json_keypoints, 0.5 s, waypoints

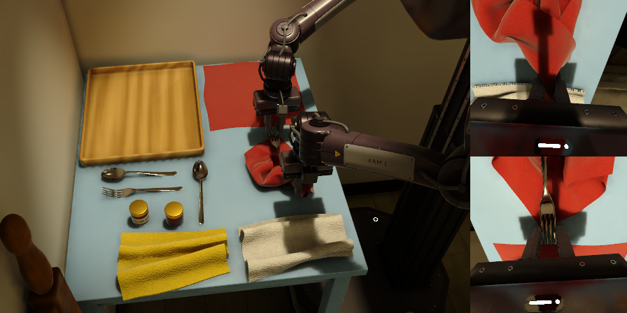R 326 -147 39, 0 0 -100, 100 5 0, 24. L 298 74 52, 0 0 -100, -100 0 0, 12. Base. Camera 548 810 1039, -8 -65 -75, -99 12 0
{"right": {"points": [326.2, -147.2, 158.8, 304.7, -147.8, 38.8, 348.2, -145.7, 38.8]}, "left": {"points": [297.8, 74.5, 172.2, 281.7, 74.5, 52.3, 313.7, 74.4, 52.2]}, "base": [0.0, 0.0, 0.000]}

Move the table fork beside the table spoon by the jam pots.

{"right": {"points": [330.6, -166.7, 161.7, 310.5, -167.3, 41.6, 351.1, -165.3, 41.7]}, "left": {"points": [305.2, 84.9, 171.1, 290.7, 85.0, 51.2, 319.3, 85.0, 51.1]}, "base": [0.1, 0.1, 0.000]}
